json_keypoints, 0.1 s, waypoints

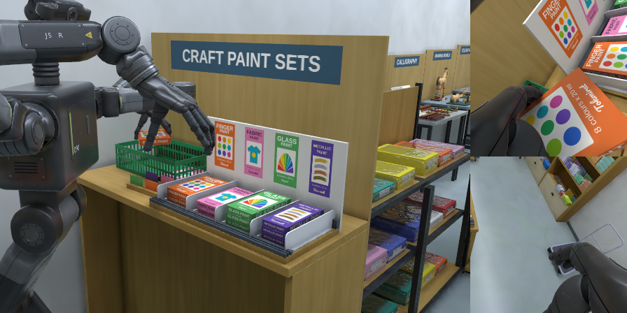R 383 -326 404, 0 0 -100, 100 0 0, 96, tips 15 -12 123, 21 106 124, 4 106 125, -13 107 122, -28 104 102. L 134 588 214, 1 0 -100, -95 -30 -1, 96, tips 15 18 120, 21 -113 119, 4 -112 122, -13 -111 119, -29 -108 100. Base. Camera 515 -1161 613, -3 96 -26, 100 3 2
{"right": {"points": [382.5, -326.0, 524.4, 324.6, -325.9, 404.3, 440.6, -325.9, 404.4], "thumb": [15.0, -12.0, 123.1], "index": [21.1, 105.7, 124.2], "middle": [4.0, 106.3, 125.3], "ring": [-12.5, 106.7, 121.6], "little": [-28.1, 104.4, 102.2]}, "left": {"points": [133.8, 587.1, 333.5, 79.2, 570.0, 213.1, 189.7, 605.3, 213.9], "thumb": [15.2, 17.8, 119.8], "index": [21.0, -112.8, 119.2], "middle": [4.0, -111.8, 121.9], "ring": [-12.7, -111.4, 119.0], "little": [-28.5, -107.7, 100.1]}, "base": [0.0, 0.0, 0.000]}

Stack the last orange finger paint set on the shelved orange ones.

{"right": {"points": [382.6, -325.6, 524.8, 324.5, -325.5, 404.9, 440.5, -325.5, 404.8]}, "left": {"points": [155.4, 567.1, 333.5, 100.3, 568.1, 212.1, 216.3, 566.6, 214.9], "thumb": [12.9, 6.7, 122.7], "index": [20.1, -104.9, 122.0], "middle": [4.4, -106.9, 122.5], "ring": [-11.5, -105.4, 120.9], "little": [-28.5, -107.7, 100.2]}, "base": [0.1, 0.9, 0.000]}
